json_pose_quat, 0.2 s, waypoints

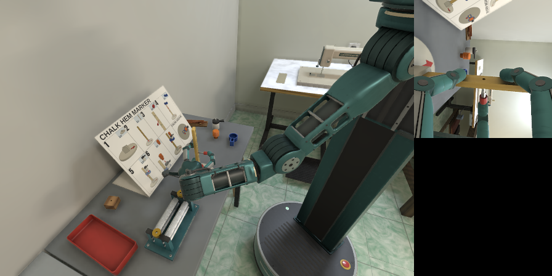R 452 -324 925, -63 -76 -13, -44 21 87, 62, tips 0 -39 153, 33 19 152, -35 20 153. Base. Camera 690 189 1462, -37 -68 -63, -85 52 -5
{"arm": {"position": [0.452, -0.324, 0.925], "rotation": [0.656, 0.624, -0.420, -0.066], "gripper": 0.062, "thumb": [0.000, -0.039, 0.153], "index": [0.033, 0.019, 0.152], "middle": [-0.035, 0.020, 0.153]}, "base": [0.000, 0.000, 0.000]}

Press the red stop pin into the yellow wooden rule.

{"arm": {"position": [0.452, -0.324, 0.926], "gripper": 0.054, "thumb": [0.000, -0.036, 0.152], "index": [0.029, 0.017, 0.151], "middle": [-0.029, 0.017, 0.152]}}
